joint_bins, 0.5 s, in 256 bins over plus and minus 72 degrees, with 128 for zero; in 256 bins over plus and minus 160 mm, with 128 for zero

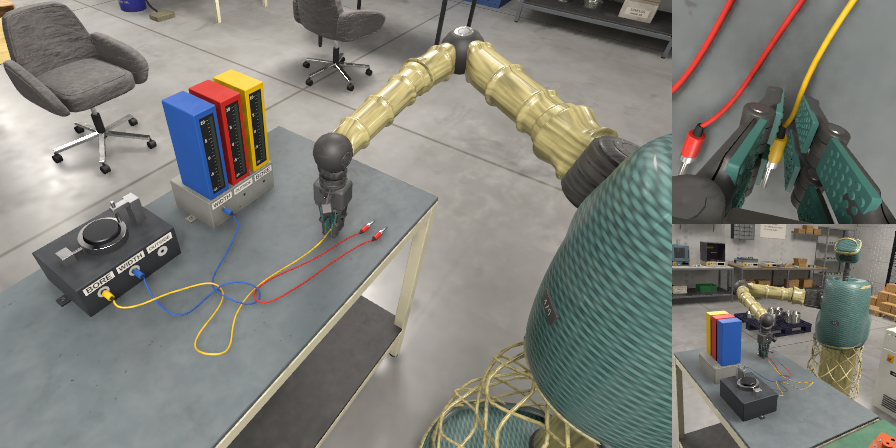R joints 104 69 66 123 88 81 -13, 589 -348 26, -3 -5 -100, 92 -40 -1, 13. Torso joints 623. Camera 551 473 804, 3 -73 -68, -100 -7 4

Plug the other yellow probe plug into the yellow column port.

134 129 133 122 134 135 81 0 127
